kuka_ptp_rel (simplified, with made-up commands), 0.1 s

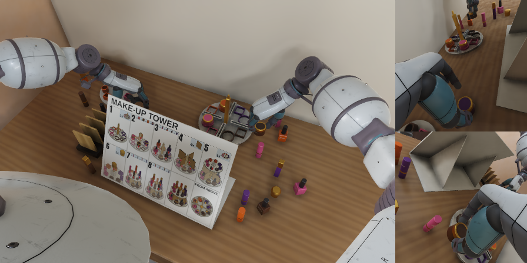R joints 105 32 -94 68 127 -75 -101, 787 -94 107, 9 11 -99, -58 81 4, 20, tips 21 28 153, 24 82 154, 9 56 78. L joints 117 62 -119 86 137 -43 -56, 711 366 64, -15 -14 -98, -57 82 -2, 37, tips 21 -19 153, 22 -97 154, 9 -55 93. Torso joints 470. Base. Camera 134 -163 923, 54 25 -80, 40 -91 -1

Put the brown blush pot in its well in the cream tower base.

R: PTP_REL {A1 -0.15, A2 -1.69, A3 0.06, A4 -1.13, A5 -0.09, A6 -1.87, A7 -2.78}
R: GRIP(5.1)
L: GRIP(36.9)
